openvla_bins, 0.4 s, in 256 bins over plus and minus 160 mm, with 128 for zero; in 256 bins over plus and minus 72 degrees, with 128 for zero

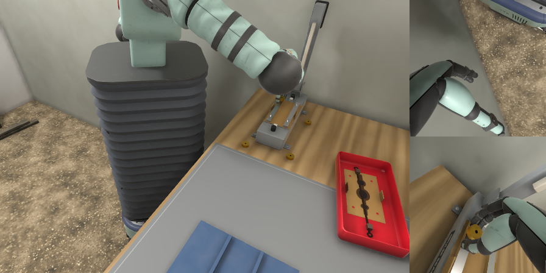R 286 -146 1017, -3 78 63, 60 -49 64, 29, tips 14 18 105, 20 60 106, 5 60 105. L -349 -144 1509, -75 38 55, -66 -49 -57, 81, tips 13 10 103, 18 -89 104, 3 -89 105. Base. Camera 1366, 3 -77 -64

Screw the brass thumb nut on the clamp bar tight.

130 128 128 131 82 90 88 128 128 128 128 128 128 128 128 128 128 128 128 128 128 128 255 128 128 128 128 128 128 128 128 128 128 128 128
